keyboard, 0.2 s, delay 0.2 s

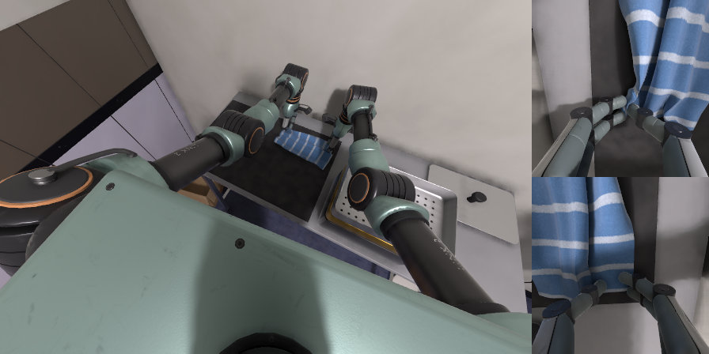R 278 605 465, -3 100 3, 47 -1 88, 22, tips 0 -28 146, 12 6 147, -12 16 148. L 100 607 569, 2 100 3, -46 4 -89, 0, tips 0 17 144, 12 0 145, -12 1 146. Base. Camera 1427, 0 89 45, 100 0 0

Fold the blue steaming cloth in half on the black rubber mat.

R> w1 x22 thumb 0 16 -5 index 0 -8 -6 middle 0 -13 -4
